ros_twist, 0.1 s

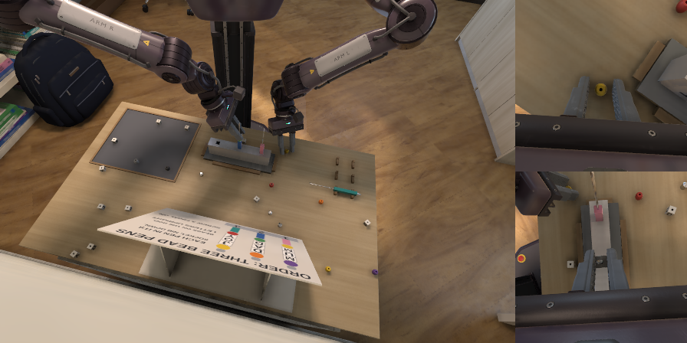R 357 -14 193, 17 47 -87, 94 -33 0, 13. L 349 155 78, 49 9 -87, 18 -98 0, 28. Base. Camera 835 -51 786, -49 11 -86, 12 99 5

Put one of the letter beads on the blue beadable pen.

right_twist: {linear: {x: 0.000, y: 0.001, z: -0.005}, angular: {x: 0.00, y: 0.00, z: 0.00}}
right_gripper: {position: 0.028}
left_twist: {linear: {x: 0.000, y: 0.002, z: -0.004}, angular: {x: 0.00, y: 0.00, z: 0.00}}
left_gripper: {position: 0.000}
cmd_vel: {linear: {x: 0.000, y: 0.000}, angular: {z: 0.00}}
